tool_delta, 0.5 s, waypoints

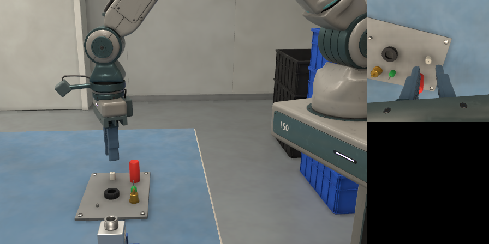R -151 325 805, 0 100 0, -37 0 93, 24. Camera 395, 0 31 95, 100 0 0

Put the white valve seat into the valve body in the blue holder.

R500501542500500500500
